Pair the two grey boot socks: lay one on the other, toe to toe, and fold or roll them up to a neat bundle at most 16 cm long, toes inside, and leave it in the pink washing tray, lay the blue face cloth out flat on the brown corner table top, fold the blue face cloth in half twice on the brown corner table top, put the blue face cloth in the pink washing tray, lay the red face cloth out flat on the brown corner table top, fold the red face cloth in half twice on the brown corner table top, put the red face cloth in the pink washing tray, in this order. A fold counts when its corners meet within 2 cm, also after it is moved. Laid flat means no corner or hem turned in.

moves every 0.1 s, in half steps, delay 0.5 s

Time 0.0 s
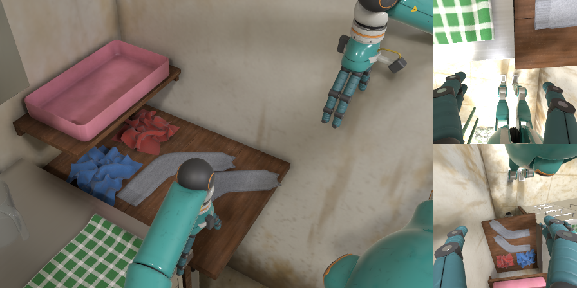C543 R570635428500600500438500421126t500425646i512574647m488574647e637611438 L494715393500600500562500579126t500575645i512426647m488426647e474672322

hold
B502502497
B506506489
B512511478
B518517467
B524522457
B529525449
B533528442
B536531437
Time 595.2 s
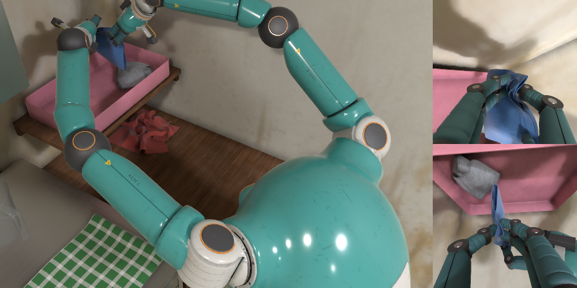C543 R434653522441573535448500414001t500480645i512499645m488498645e539622478 L414656530490539592556426537000t500521645i512503645m488504645e438654407

R496520493497500495500 L498520492493500499500
R494540485494500489500 L493540483486500499500
R488558477494498485500 L488556477478500498500
R483568468496498484500 L481564469476500497500
R476568459506500486500 L476562460476500497500
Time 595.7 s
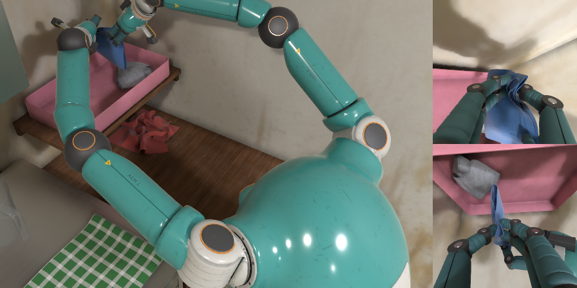C543 R434653522441573535448500414001t500480645i512499645m488498645e539622478 L414656530490539592556426537000t500521645i512503645m488504645e438654407

R470564453514500488500 L471556454476500497500
R466558450519500490500 L466552450476500497500
R466556450520500491500 L465552451478500498500
R464554449524500494500e461528453 L462550450481500499500
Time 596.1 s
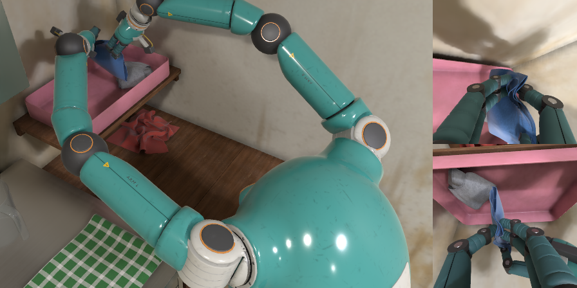C543 R432663518448579532449501414001t500480645i512499645m488498645e535625477 L412666526491550586556431546000t500521645i512503645m488503645e437655406

R462552450526498497500e461532457 L462544450483500498500
R465546451524496498500e467534459 L465538455486500499500e491506491
R468538458522496499500e472534465 L468534461488500499500e490508485
R475524466520498503500e476528472 L474520469493500499500
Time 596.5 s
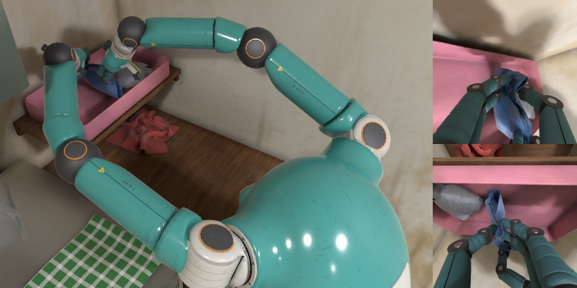C543 R426677507455579541450515415001t500480645i512499645m488498645e526630470 L405679515492565576554439558000t500520645i512503645m488503645e435657403

R481526474513498502500 L481524474495500498500
R489502488 L488500486
hold
R501500502500500500500
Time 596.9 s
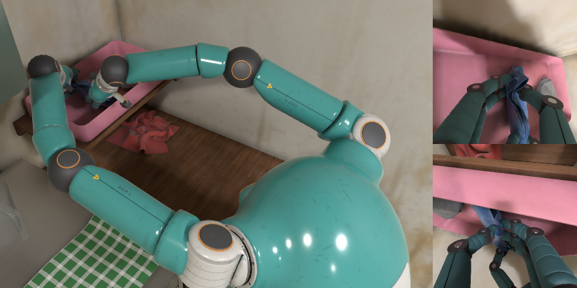C543 R416687496455570555452533419001t500480645i512499645m488498645e517639458 L396688504492574567554446565000t500520645i512503645m488503645e431659398

hold
hold
hold
L500498500
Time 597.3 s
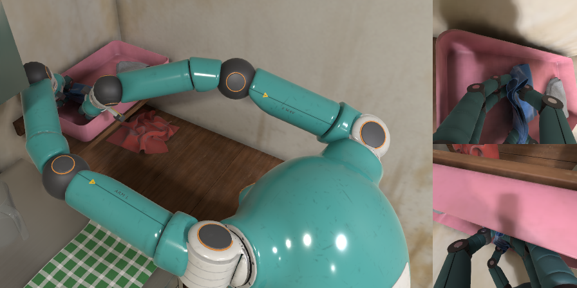C543 R414691492454567559452537420001t500480645i512499645m488498645e515642455 L393691500493575566553447566000t500520645i512503645m488503645e430661395

R500500500
hold
hold
Rm500497499 Li500502499
Rt500503499i500504500m500504500 Lt500498499i500495500m500495500
